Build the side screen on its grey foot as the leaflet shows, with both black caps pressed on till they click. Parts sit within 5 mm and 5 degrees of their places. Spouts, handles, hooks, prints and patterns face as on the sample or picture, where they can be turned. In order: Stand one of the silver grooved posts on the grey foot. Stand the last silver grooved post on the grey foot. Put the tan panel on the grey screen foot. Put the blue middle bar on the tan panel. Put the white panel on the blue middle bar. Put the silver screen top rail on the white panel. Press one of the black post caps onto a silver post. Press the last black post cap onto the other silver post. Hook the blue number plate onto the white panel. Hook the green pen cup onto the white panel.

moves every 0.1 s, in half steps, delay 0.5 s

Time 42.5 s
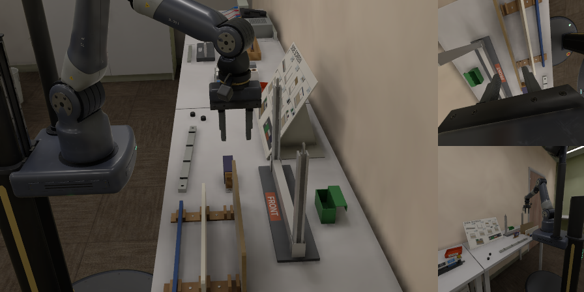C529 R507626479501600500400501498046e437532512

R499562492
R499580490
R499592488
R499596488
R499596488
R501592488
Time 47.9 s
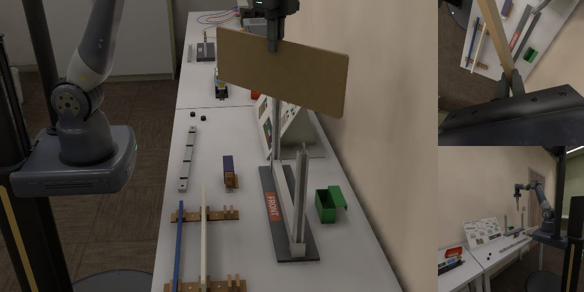C529 R532583506501600499575500566009e448536521

R507512505500538500500
R500506502500526500500
R498502500500514500500
R496498499500506500500
hold
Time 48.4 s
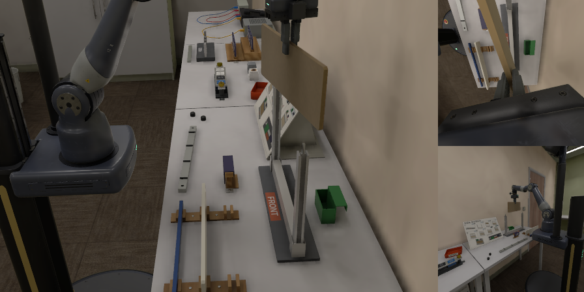C529 R541587511501600499598499520009e457542522

hold
R498496500
R498498500
R496510500
R496520499500502498500
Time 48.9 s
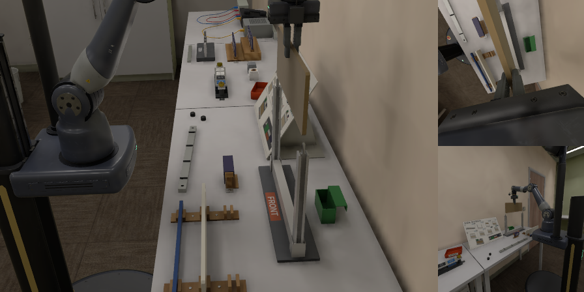C529 R542589512500600499600500503009e458543522

R496526499
R496528499502500500500
R498528498
R498524498500500500500
R498518500
R496514500
R498508500
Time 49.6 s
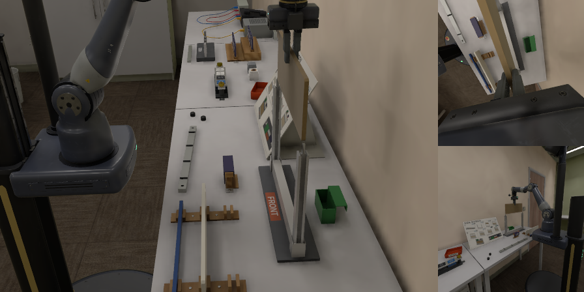C529 R542593512501600499600499502009e457542522

hold
hold
hold
hold
hold
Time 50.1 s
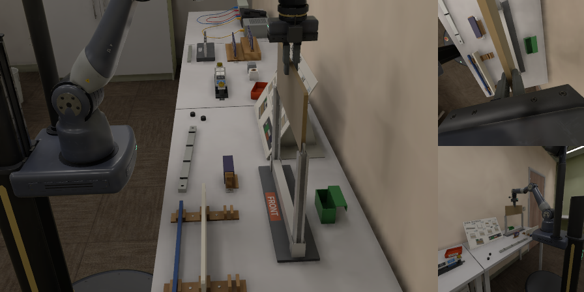C529 R542600512501600499600499502009e457542522

R496496499
hold
R496496499
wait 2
R498514498
R498536498
R498560500
R496574500
R496582500
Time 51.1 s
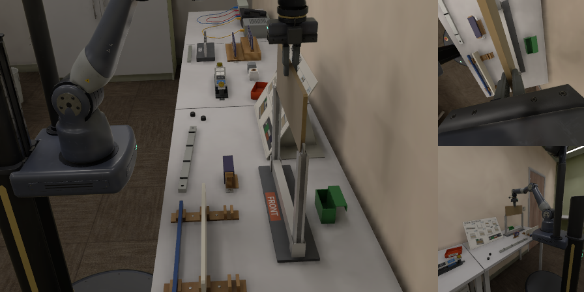C529 R541600512501600499600499502009e457542522

R498584498
R498584498
R498584498
R496584500
R498582500
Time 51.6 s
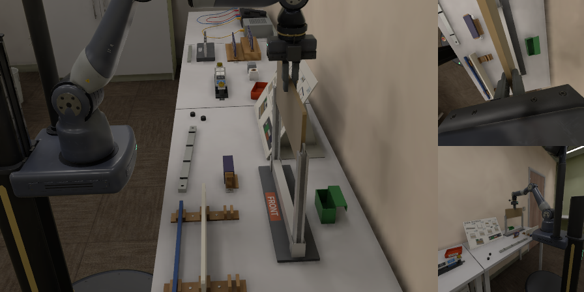C529 R542613512501600499600499502009e458542522

R498580500
R498580498
R496562499
R496544500
R496528500
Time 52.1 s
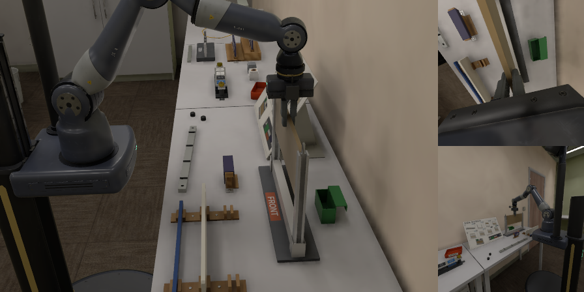C529 R542637511501600499600499502009e463547521

R498518500
R498508498
hold
hold
hold
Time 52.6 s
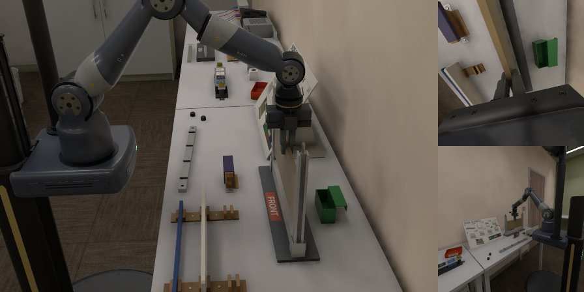C529 R541656511501600499600499502009e469553521

R498498500500500500520
hold
hold
hold
hold
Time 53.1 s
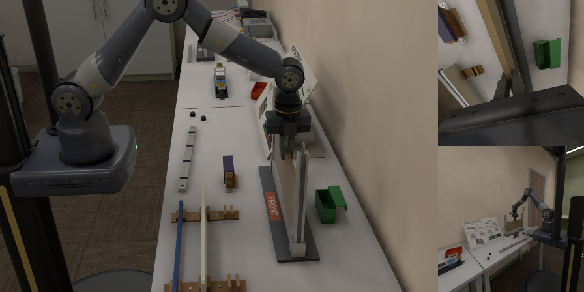C529 R541659511501600499600499502009e470554520

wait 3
R498482498
R500466498500500500517
R498450498
R494444497
R474446485
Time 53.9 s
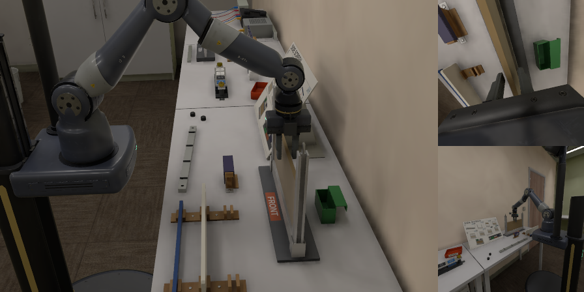C529 R541659512501600499600499502029e471554521

R454456469
R432462454
R419472446
R408478439
R408484439
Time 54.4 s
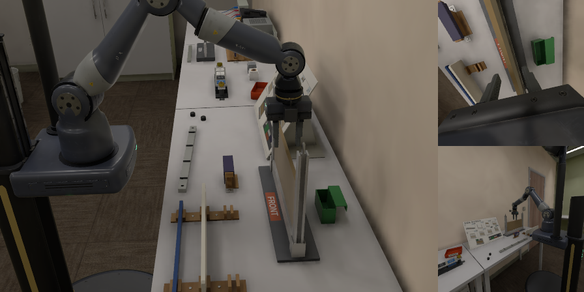C529 R541648511501600499600499502046e467550521

R410490439
R410496439
R410500439
R410504437
R412508436
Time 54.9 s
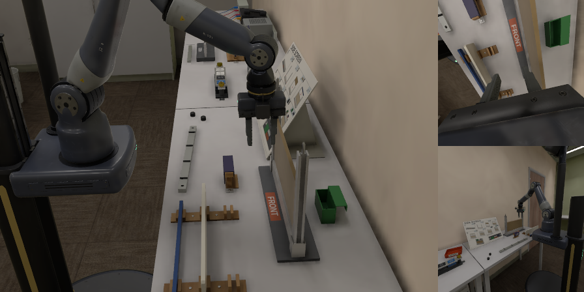C529 R521640497501600499600499502046e452539517

R412514440500500502500
R412520442
R414526442
R419534448
R428540456
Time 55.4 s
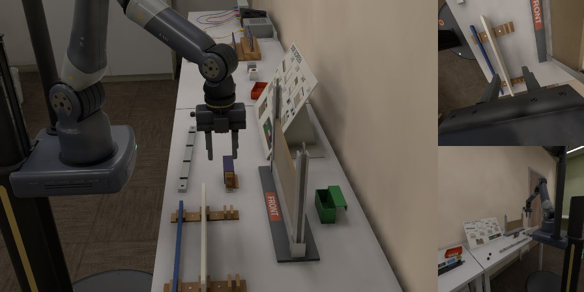C529 R499640482501600499600499502046e436532513

R450540474
R474536489
R490522497
hold
hold
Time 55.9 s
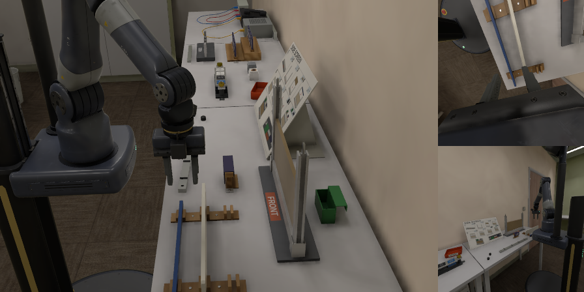C529 R473647465501600500600499502046e428530507

hold
hold
hold
R502500502
hold
hold
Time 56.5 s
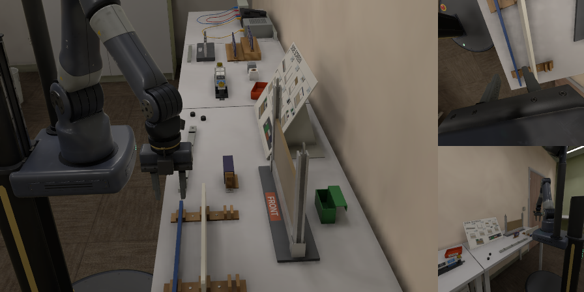C529 R468654463500600499600500502046e429532503

hold
R500516502500500500483
R499536504
R499560508
R499580512
R500592514
R500596514
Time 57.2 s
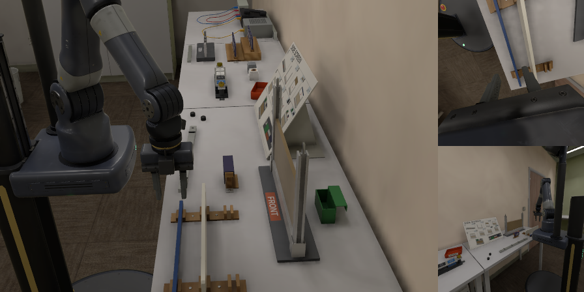C529 R469654463500600499600500502046e429532503

R500598514
R499592512
R497580510
R499564510
R499546508
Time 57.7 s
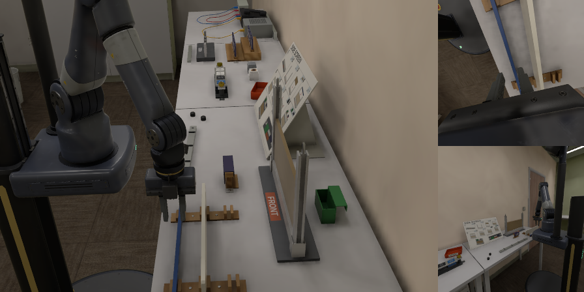C529 R468674466500600499600500502029e439539494

R499530506
R498514502
hold
hold
R498498500500502500471
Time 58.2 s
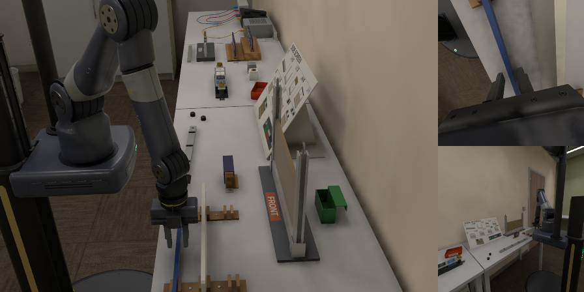C529 R469696469500600499600500502029e453554483

hold
hold
R500500502
hold
hold
hold
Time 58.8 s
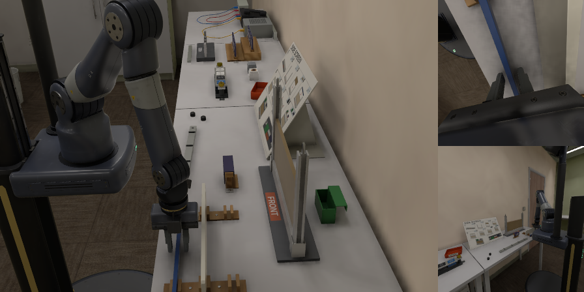C529 R468699469500600499600500502027e456557481

hold
R500484500
R500464500
R502442502
R507428505
R524416513
R541412519
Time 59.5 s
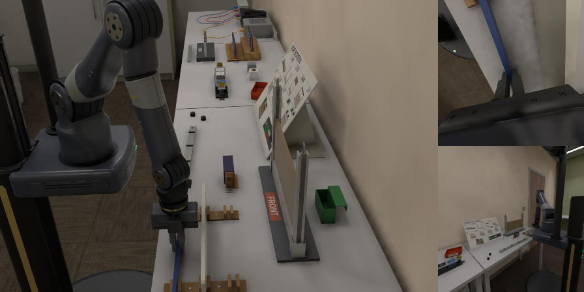C529 R468699469500600499600500501009e456557481

R556414525
R562418527
R564420528
R566422530
R566424532
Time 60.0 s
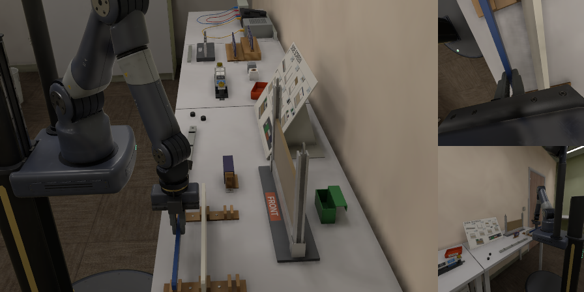C529 R471683470500600499600500501009e448545491

R566426532
R568428532
R571428534
R569430534
R569430534
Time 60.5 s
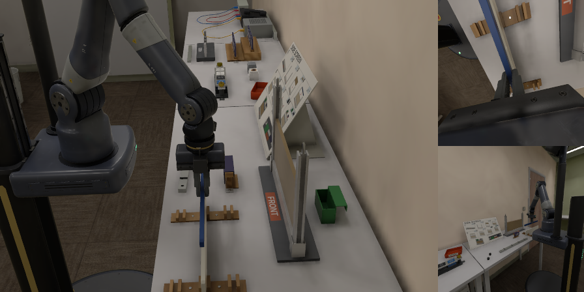C529 R488660478500600499600500501009e442536506

R569430536
R569430538
R567432540500498498500
R568430542
R566432546
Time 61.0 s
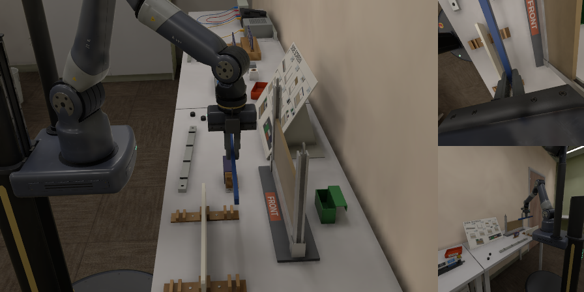C529 R506641487500600499600500501009e442534513

R565440550
R561464555
R555488556
R537512538
R518522518
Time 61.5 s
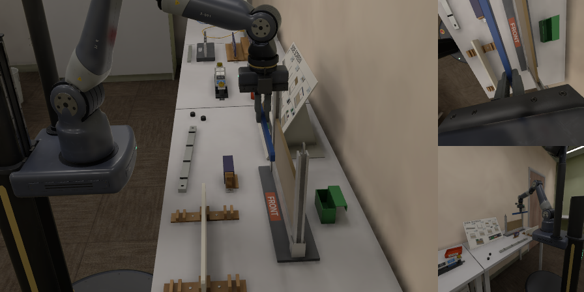C529 R525622497501600499600499502009e447536518

R505516505
hold
R498500500
hold
hold
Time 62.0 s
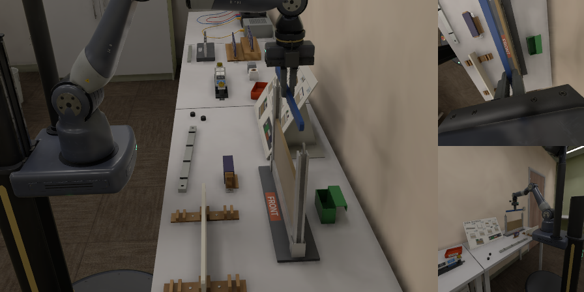C529 R541615511501600499600500502009e458542522

hold
R496498499
R494498497
hold
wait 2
R498508500
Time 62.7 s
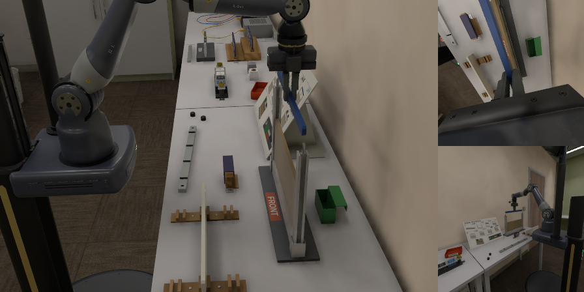C529 R542617512501600499600499502009e459543522

R498522500502500500500
R498530500
R500530498
R498528498
R498524500
R498520500
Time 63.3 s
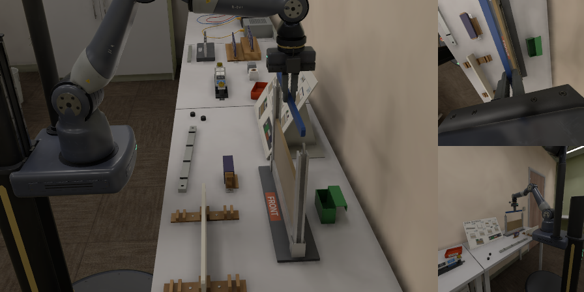C529 R541618512501600499600499502009e458543522

R498516500
R496510499
hold
hold
hold
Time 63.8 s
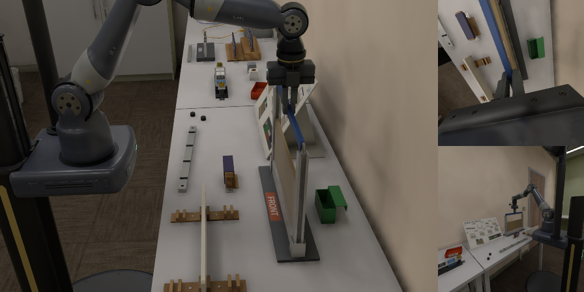C529 R542626512501600500600499502009e460544522

R500510500
R500528500
R498548500
R498560498
R498564500
R498560500
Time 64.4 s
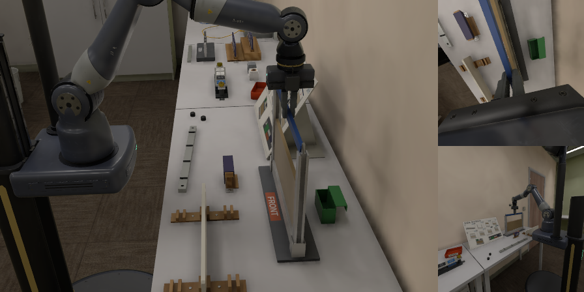C529 R542629511501600500600499502009e461545521

R498546500
R498530498
R498520498
R498514498
R498508500
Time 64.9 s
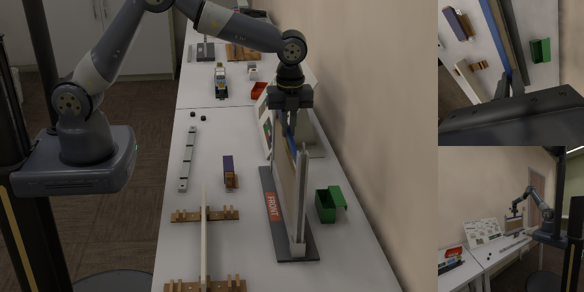C529 R542642512501600500600499502009e465548521

hold
hold
hold
hold
hold
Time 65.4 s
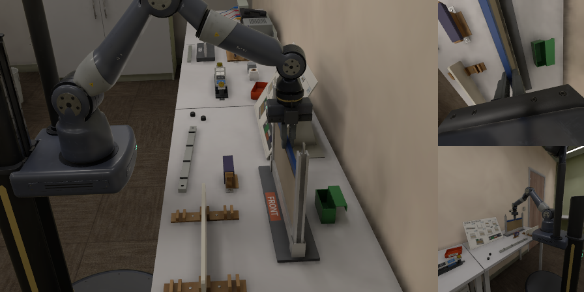C529 R542651511501600500600499502009e468551521

hold
hold
R498500500500500500521
hold
hold
R498498500
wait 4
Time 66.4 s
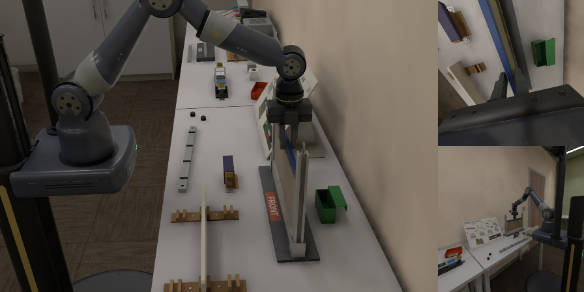C529 R542651512501600499600499502023e468551521

R498480498
R498458498500500500517
R491442493
R480436482
R457440461
R434450440
R421466429
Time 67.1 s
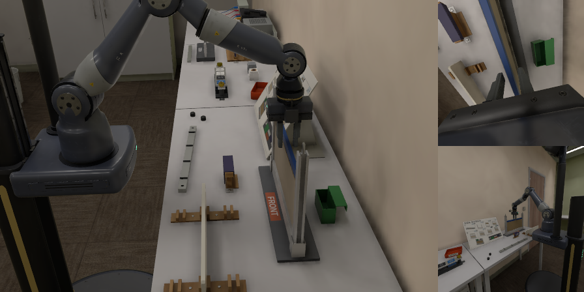C529 R542649512501600500600499502030e468551521

R416478426
R414488426
R415494428
R415500428
R415504428
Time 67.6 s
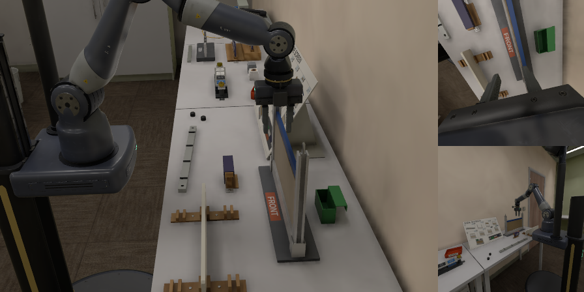C529 R531634502501600500600499502047e457542518

R415508430
R413512432
R418524438
R427534449
R449536466
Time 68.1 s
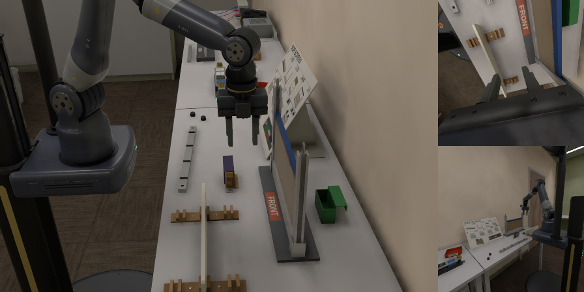C529 R508632482501600500600499502047e441534513

R472534485
R489520495
R496506500
R498500500
hold
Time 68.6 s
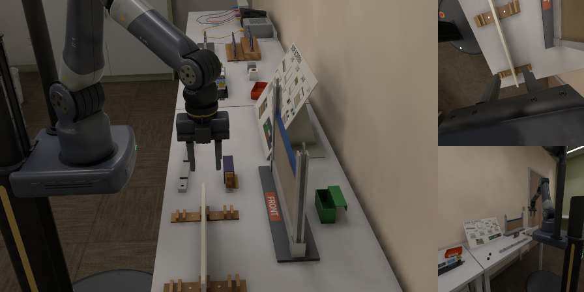C529 R487639466501600500600499502047e432531508

R500502500500500500483
R500516502
R499534506
R499560508
R499580510
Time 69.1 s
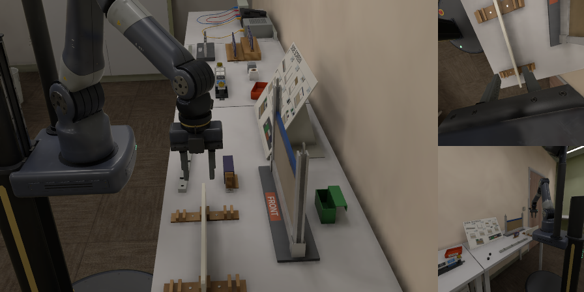C529 R485642465501600499600499502047e432532506

R499594512
R500596514
R500596514
R498592514
R497580510
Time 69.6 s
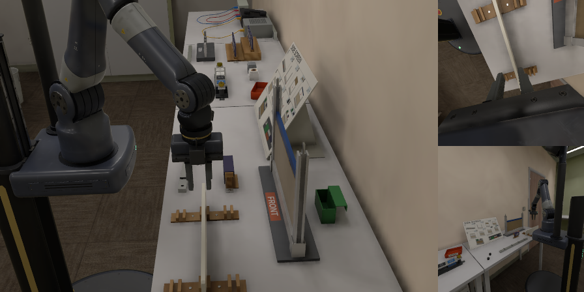C529 R485652466500600499600500502030e436534504

R499564508
R499544508
R499530506
R498514502
hold
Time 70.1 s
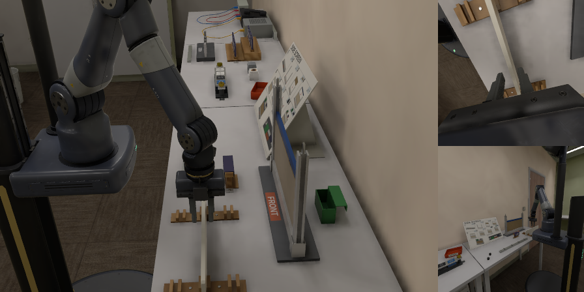C529 R485678469500600499600500502030e450545495

hold
R498498500500500500471
hold
hold
hold
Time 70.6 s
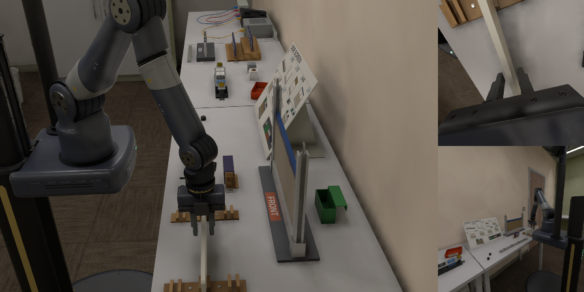C529 R485688471501600499600499502030e457552491

hold
hold
hold
hold
R500482502
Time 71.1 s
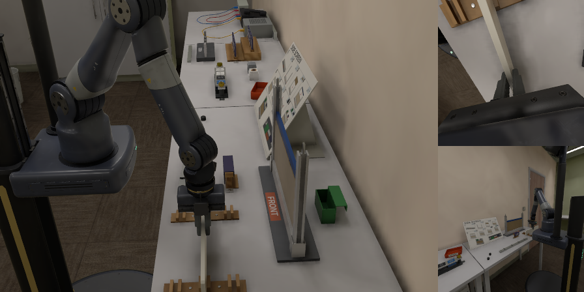C529 R485687471501600499600500502010e457552491

R500464502
R500450502
R504440503
R520430512
R537422522
R548416530
R553414534
R555414536
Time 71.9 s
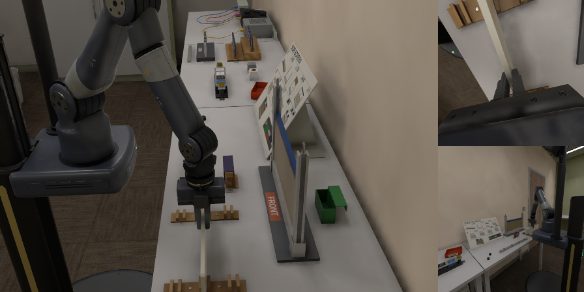C529 R485681471500600499600500502009e453547494

R557414537
R557416537
R557414537
R557414539
R555416540
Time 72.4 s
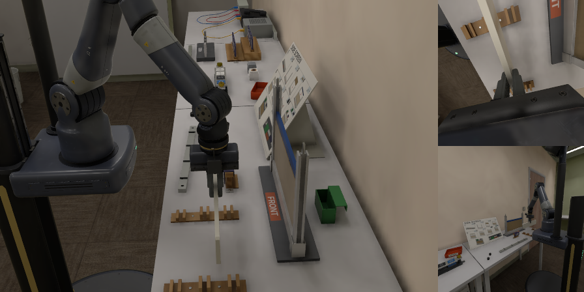C529 R495660477500600499600500502009e446538505

R553414540
R551414540
R552414542
R552416544
R550418548
